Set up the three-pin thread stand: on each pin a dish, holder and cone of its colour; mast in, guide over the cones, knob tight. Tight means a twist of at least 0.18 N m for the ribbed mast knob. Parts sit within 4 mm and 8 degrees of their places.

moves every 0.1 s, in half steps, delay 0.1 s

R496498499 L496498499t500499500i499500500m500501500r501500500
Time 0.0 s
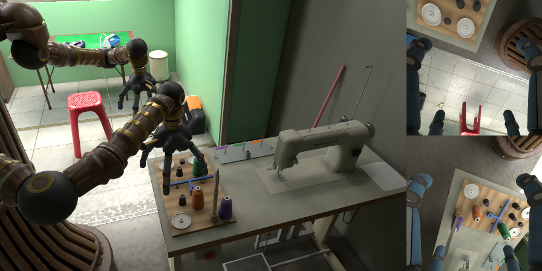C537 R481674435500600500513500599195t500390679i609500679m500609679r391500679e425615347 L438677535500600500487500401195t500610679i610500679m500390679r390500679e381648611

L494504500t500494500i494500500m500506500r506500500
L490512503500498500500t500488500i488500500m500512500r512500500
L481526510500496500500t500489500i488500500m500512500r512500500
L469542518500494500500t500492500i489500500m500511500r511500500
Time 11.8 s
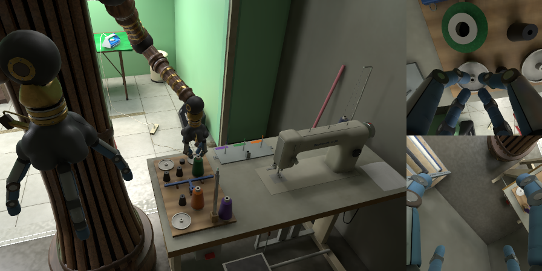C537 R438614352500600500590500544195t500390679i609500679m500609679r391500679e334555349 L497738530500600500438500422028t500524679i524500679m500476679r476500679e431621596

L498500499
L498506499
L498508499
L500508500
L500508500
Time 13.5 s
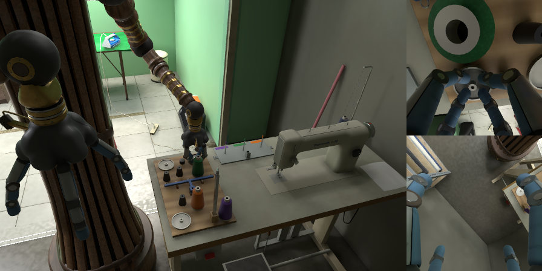C537 R438614352500600500590500544195t500390679i609500679m500609679r391500679e335555349 L497744530500600500438500422028t500524679i524500679m500476679r476500679e431624593

hold
hold
hold
Lt500495500i495500500m500505500r505500500
L497498501499502502500
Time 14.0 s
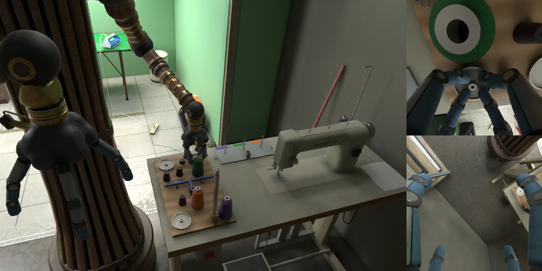C537 R438614352500600500590500544195t500390679i609500679m500609679r391500679e335555349 L497744530500600500438500422026t500523679i523500679m500477679r477500679e431624593

Lt500495500i495500500m500505500r505500500
L499498502500500500500t500495500i494500500m500506500r506500500
Lt500495500i495500500m500505500r505500500
Lt500495500i494500500m500506500r506500500
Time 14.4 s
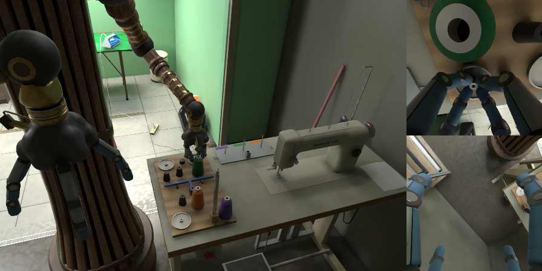C537 R438614352500600500590500544195t500390679i609500679m500609679r391500679e335555349 L498744530500600500437500422013t500516679i517500680m500484680r484500680e431624593

Lt500500499i499500499m500501499r506500499
Lt500497498i495500497m501505497r504500497
Lt500493496i489500494m501511494r509500494
Lt500489494i484500491m500516491r513500491
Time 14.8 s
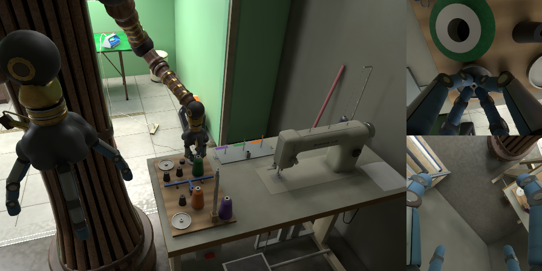C537 R438614352500600500590500544195t500390679i609500679m500609679r391500679e335555349 L497744530500600500437500422011t500515679i516500679m500485679r485500679e431624593

Li483500491m500516491r515500492
Li484500491r514499492
Lm501515491
L497488501
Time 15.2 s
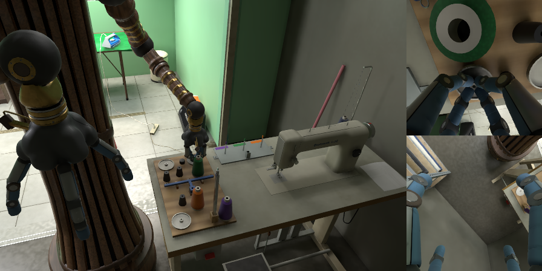C537 R438614352500600500590500544195t500390679i609500679m500609679r391500679e335555349 L497744530499600500437500422009t500514678i515499679m499485679r486501679e431624593

L499474502i485501492
L510456506
L525440512e514480519
L549434522e531476519
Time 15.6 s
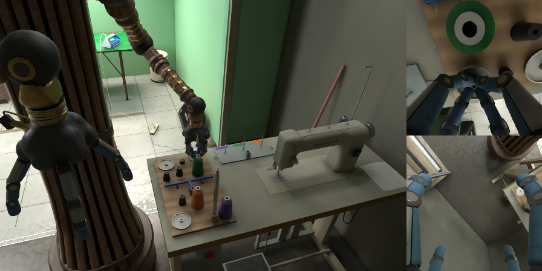C537 R438614352500600500590500544195t500390679i609500679m500609679r391500679e335555349 L500735531500600500437500422009t500515678i515500679m499485679r486501679e432621596

L570436530e542478514
L585444536e545486505
L591452536i485502491m502515492e531510487
L593460537e537514482
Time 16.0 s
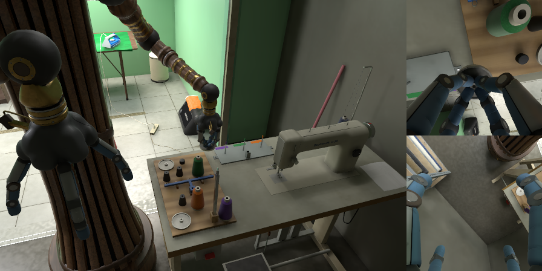C537 R438614352500600500590500544195t500390679i609500679m500609679r391500679e335555349 L518723538499600500437499422009t500515678i515500679m499485679r486501679e439618597

L594466535e556502488
L598470535e570490491
L601476533e576488487
L601486532e580488482
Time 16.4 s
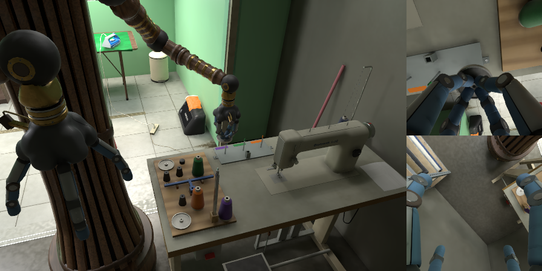C537 R438614352500600500590500544195t500390679i609500679m500609679r391500679e334555349 L540717545499600500437499422009t500515678i515500679m499485679r486501679e454617595

L602496530e584488477
L604502530501500498500
L603506532
L601510533
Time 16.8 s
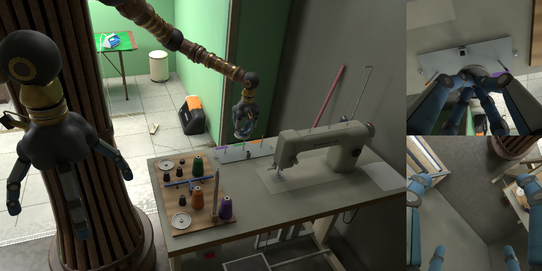C537 R438614352500600500590500544195t500390679i609500679m500609679r391500679e334555349 L564717552498600499437498422009t500515678i515500679m499485679r486501679e472614589

L597512536
L589512535
L575512532
L549514522
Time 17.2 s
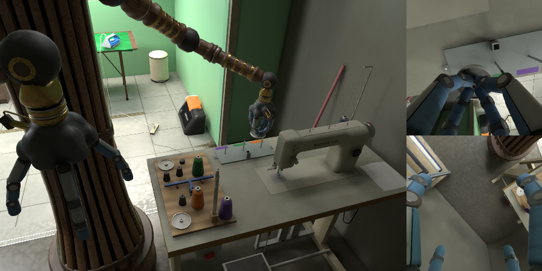C537 R438614352500600500590500544195t500390679i609500679m500609679r391500679e334555349 L584720559498600499437498422009t500515678i515500679m499485679r486501679e490611579

L523512513i485502491m503515491r514498492
L503506508
hold
hold
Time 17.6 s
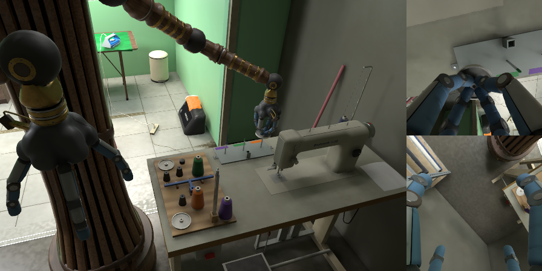C537 R438614352500600500590500544195t500390679i609500679m500609679r391500679e334555349 L587722561499600500437499422009t500515678i515500679m500486679r486500678e492610576

hold
L499502502501500498500
L502508505500500496500
L500510504
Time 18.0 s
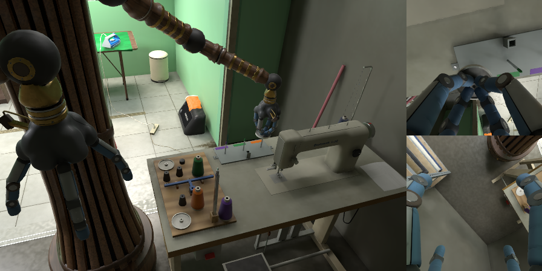C537 R438614352500600500590500544195t500390679i609500679m500609679r391500679e334555349 L588723561500600500437500422009t500515678i515500679m500486679r486500678e492611576

L497512503
L497516501
L497524501
L497544501
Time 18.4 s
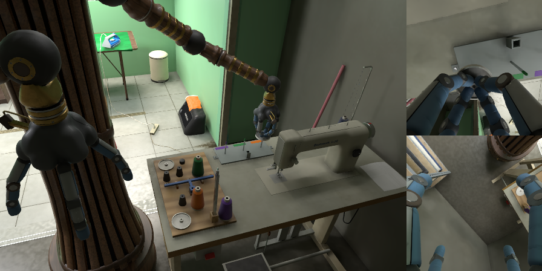C537 R438614352500600500590500544195t500390679i609500679m500609679r391500679e334555349 L588728561501600500437500422009t500515678i515500679m500486679r486500678e493612574

L497564501
L496568499
L496562499
L497542501
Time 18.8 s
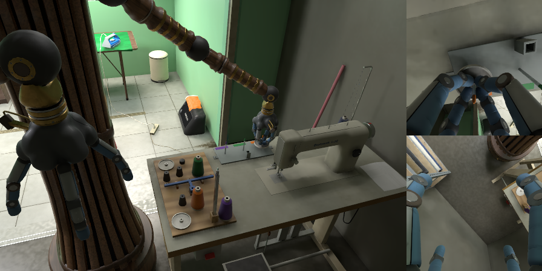C537 R438614352500600500590500544195t500390679i609500679m500609679r391500679e334555349 L588744561500600499437500422009t500515678i515500679m500486679r486500678e498616562

L496522500
hold
hold
hold
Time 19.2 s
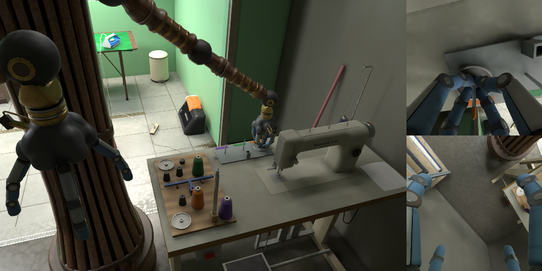C537 R438614352500600500590500544195t500390679i609500679m500609679r391500679e334555349 L588745561501600500437500422009t500515678i515501679m500486679r486500678e500617559

hold
Lt500493496i488502493m501511494r510499494
L497498501t500497499i496501498m500504498r504500498
Lt500501500i501500500m500499500r499500500
L496494500t500501500i501500500m500499500r499500500
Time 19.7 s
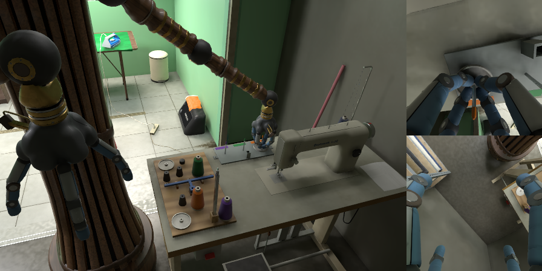C537 R438614352500600500590500544195t500390679i609500679m500609679r391500679e334555349 L588745561501600500437500422010t500515679i516501679m499485679r485501679e500617559

L496482500t500502500i502500500m500498500r498500500
L497464501t500502499i502500499m500498499r498500499
L495434502t500505500i505500500m501494500r494500500
L489410500t500511500i511500500m501489500r489500500
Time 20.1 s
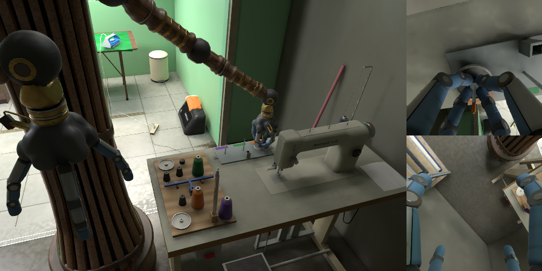C537 R438614352500600500590500544195t500390679i609500679m500609679r391500679e334555349 L588740561501600500437501422016t500518678i518500678m499483678r483501678e495615567

L469408496499502502500t500515500i515500500m500485500r485499500
L450418491499504502500t500511500m500488500r488499500
L426440481499504502500
L404462475499506502500
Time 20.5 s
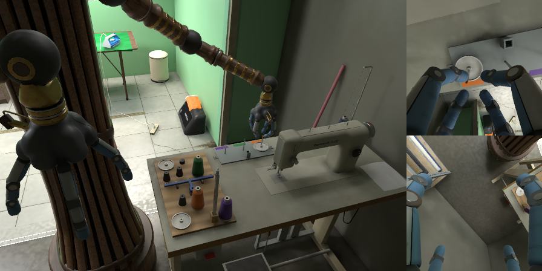C537 R438614352500600500590500544195t500390679i609500679m500609679r391500679e334555349 L578721559501600500436501424046t500533679i533500678m500467678r468500678e482613584

L391482472499508502500e420510546
L388494468499508502500e423510538
L388502467499510504500
L389508465499512504500
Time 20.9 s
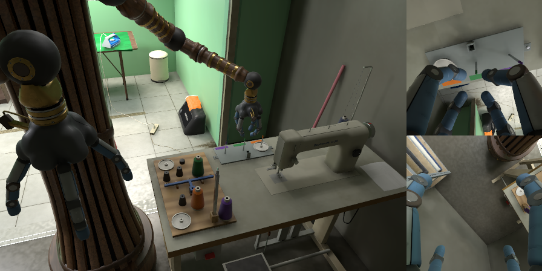C537 R438614352500600500590500544195t500390679i609500679m500609679r391500679e334555349 L558718553502600501432502427047t500533679i534500679m500466679r467500678e463615593

L389510465499510502500
L389512465499510502500e431510516
L389514465499510504500e438504514
L389514465499512504500e442502511
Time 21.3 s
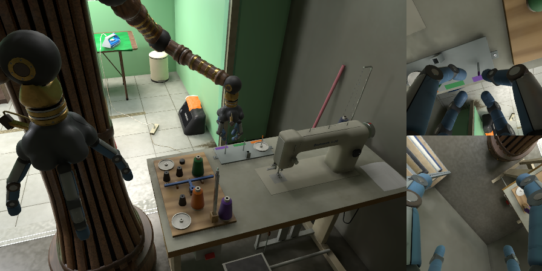C537 R438614352500600500590500544195t500390679i609500679m500609679r391500679e334555349 L534721545502600500426502433047t500533679i534500679m500466679r467500678e446618597

L390514463499512502500e442502509
L393514462499510502500e445500508
L393512462499510502500e450498508
L393512462499510502500e452496507
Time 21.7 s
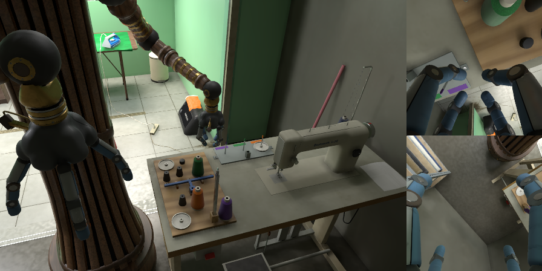C537 R438614352500600500590500544195t500390679i609500679m500609679r391500679e334555349 L511724537501600500421501439047t500533679i534500679m500466679r467500678e433617599

L392512464499510502500e455496506
L392510464499510502500e457496505
L393508462499510502500e458498503
L393508462499508502500e460498499
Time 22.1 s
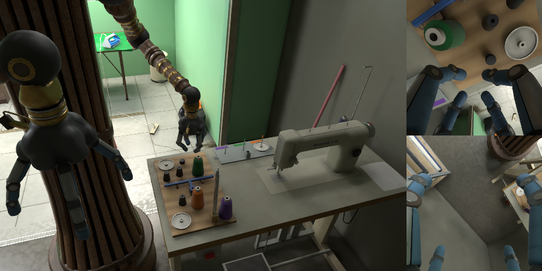C537 R438614352500600500590500544195t500390679i609500679m500609679r391500679e335555349 L485727527501600500416501446047t500533679i534500679m500466679r467500678e422616601

L396508463e460500497
L404506466499502502500e463500496
L426506475
L452504485
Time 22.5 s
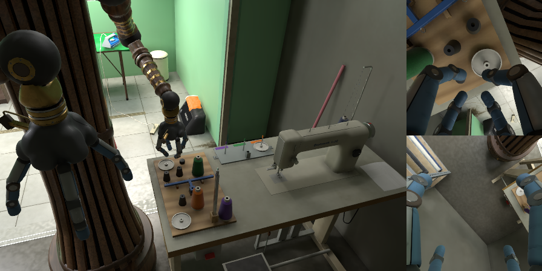C537 R438614352500600500590500544195t500390679i609500679m500609679r391500679e335555349 L467728520501600500414501448047t500533679i534500679m500466679r467500678e413616600

L475502492
hold
hold
L499500502
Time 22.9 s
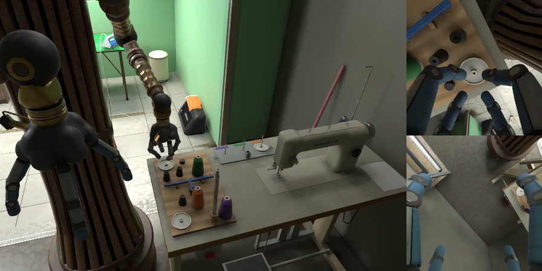C537 R438614352500600500590500544195t500390679i609500679m500609679r391500679e335555349 L462729519500600500414500448047t500533679i534500679m500466679r467500678e412616600

hold
hold
L497500501
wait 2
L497510501t500499500i499500500m500501500r501500500
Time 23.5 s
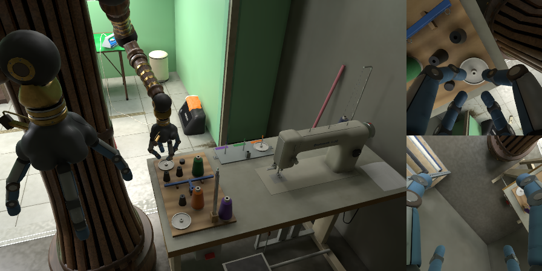C537 R438614352500600500590500544195t500390679i609500679m500609679r391500679e335555349 L462729519500600500414500448047t500533679i534500679m500466679r467500678e412616600

L497524503t500495500i496500500m500505500r504500500
L499540504500502500500e511516489
L499552502t500495500i496500500m500505500r504500500e515520484
L499548502t500496500i496500500m500505500r504500500e509520482
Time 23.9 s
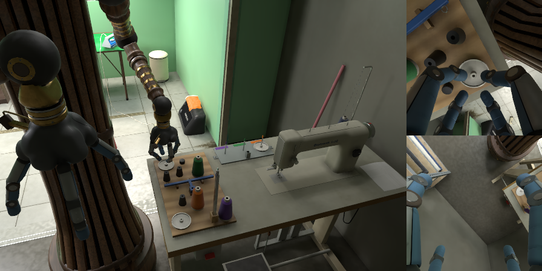C537 R438614352500600500590500544195t500390679i609500679m500609679r391500679e335555349 L462736519500600500414500449039t500529679i530500679m500470679r470500678e413619597

L499536502t500496500i496500500m500505500r504500500e505516487
L497524503t500496500i495500500m500505500r504500500e504512491
L497514501t500496500i495500500m500505500r504500500e503508493
L497506501t500496500i495500500m500505500r504500500
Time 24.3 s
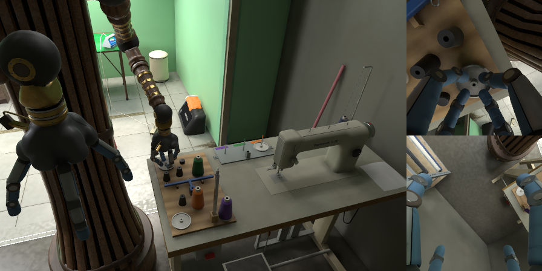C537 R438614352500600500590500544195t500390679i609500679m500609679r391500679e335555349 L462744519500600500414500449027t500523679i525500679m500477679r475500679e414621595

Lt500495500i495500500m500505500r504500500
Lt500495500i495500500m500505500r505500500
Lt500495500i495500500m500505500r505500500
Lt500495500i495500500m500506500r505500500
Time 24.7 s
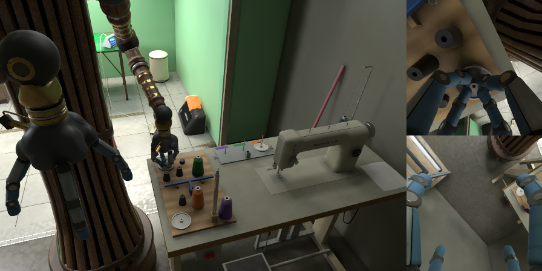C537 R438614352500600500590500544195t500390679i609500679m500609679r391500679e335555349 L462744519500600500414500449016t500518679i520500679m500482679r479500679e414621595

Lt500495500i495500500m500506500r505500500
Lt500501500i494500500m500501500r505500500
Lt500501499i499500499m500500499r505500500
Lt500496498i497500498m500504498r502500499
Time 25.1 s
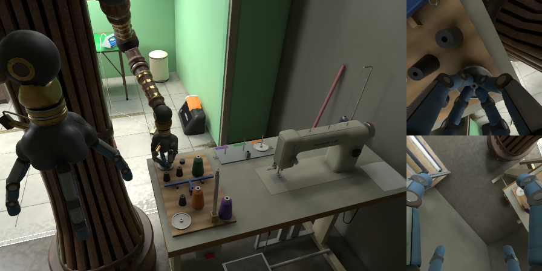C537 R438614352500600500590500544195t500390679i609500679m500609679r391500679e335555349 L462744519500600500414500449013t500517680i516501680m500484680r484500680e414621595

Lt500492497i492499495m500510495r507500495
Lt500489495i486499492m500516492r512500492
Lt500491496i487499494m500514493r511501494
Lr510501495
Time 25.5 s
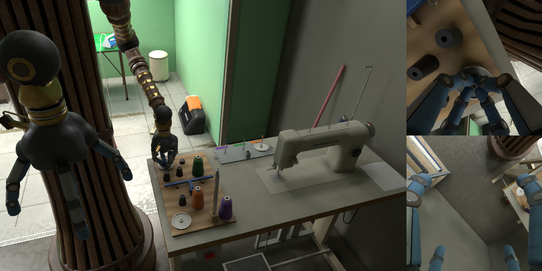C537 R438614352500600500590500544195t500390679i609500679m500609679r391500679e335555349 L462744519500600500414500449010t500515679i515501679m500486679r485499678e414621595

hold
Lt500491495
hold
L499492502
L502480501
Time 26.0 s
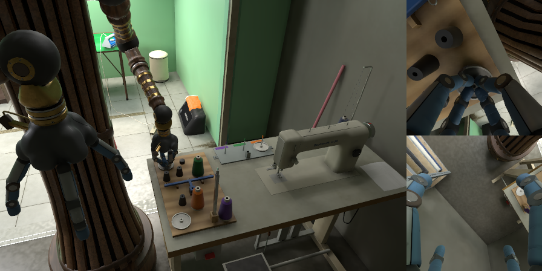C537 R438614352500600500590500544195t500390679i609500679m500609679r391500679e335555349 L462743519500600500414500449010t500515679i515500679m500485680r485500679e414621596

L517466507500498500500t500491495i488500493m500515492r511500494
L537456515t500490495
L563452521500496500500i487500493e527490513
L581454528500492500500t500490494i487499492m500516491e535494510
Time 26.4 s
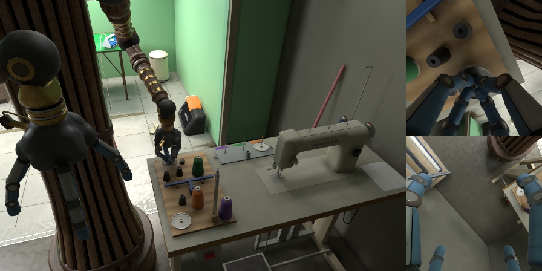C537 R438614352500600500590500544195t500390679i609500679m500609679r391500679e335555349 L470735522500600500415500447009t500515679i515501679m500485680r485499679e416618598

L591458532500488500500t500489494i486499492m500517491r512501493e533500502
L593464532500484500500i485499491m500518490r513501492e531506497
L593470532501482498500t500488494e532510491
L593472532501482498500r513500493e534512490
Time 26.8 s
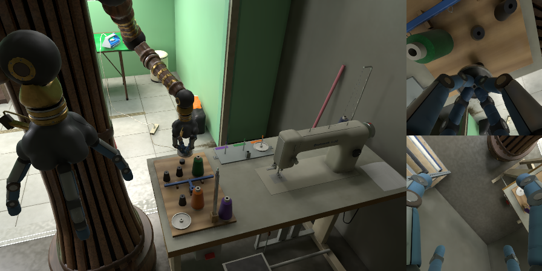C537 R438614352500600500590500544195t500390679i609500679m500609679r391500679e335555349 L491727528500600500421500438009t500514679i515500679m500486680r485499678e423619598

L594474535501482498500e539514488
L594476535501482498500t500488493i485500491m500518489e543516485
L596478536501480498500e545516484
L596482536501480498500e550514481
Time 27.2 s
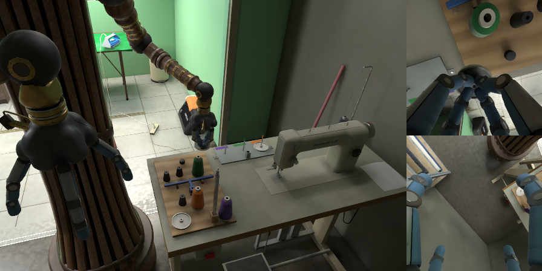C537 R438614352500600500590500544195t500390679i609500679m500609679r391500679e335555349 L515721537499600500433499426009t500514679i514500679m500486680r485499679e432622596

L596486534501482498500e555512481
L596486536501482498500e559510480
L596490536501482498500e562508479
L596492536501482498500e566504479
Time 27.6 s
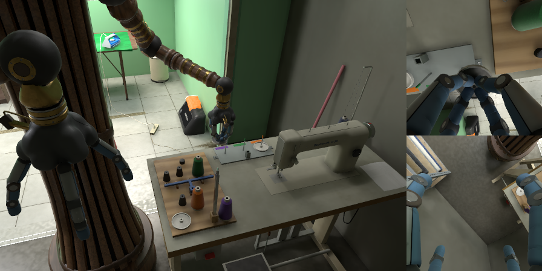C537 R438614352500600500590500544195t500390679i609500679m500609679r391500679e334555349 L537719545499600500443499418009t500514679i514500679m500486680r485499679e445624592

L596496536501486498500e571500479
L596500536501488496500e575494478
L589506531501492496500e573490479
L576510526501496496500
